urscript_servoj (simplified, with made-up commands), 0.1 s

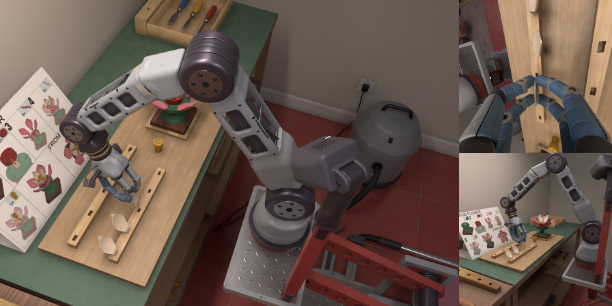R joints -8 27 107 6 71 10, 717 88 109, -43 5 -90, 90 -8 -43, 0, tips 18 -7 146, 18 7 146, -18 8 147, -18 -7 147. Torso joints 352. Base. Camera 357 686 1147, 11 -62 -78, -96 -28 9
servoj([-0.1440, 0.4791, 1.8654, 0.1134, 1.2309, 0.1767])
rq_move(255)
set_thumb([0.018, -0.007, 0.146])
set_index([0.018, 0.007, 0.146])
set_middle([-0.018, 0.008, 0.147])
set_ring([-0.018, -0.007, 0.147])
set_torso([0.352])
set_base([0.000, 0.000, 0.0000])

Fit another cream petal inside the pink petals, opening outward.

servoj([-0.0217, 0.4250, 1.9029, 0.1853, 1.2297, 0.3048])
set_thumb([0.018, 0.002, 0.142])
set_index([0.018, -0.005, 0.140])
set_middle([-0.018, -0.007, 0.139])
set_ring([-0.018, 0.009, 0.139])
set_base([0.000, 0.000, -0.0002])
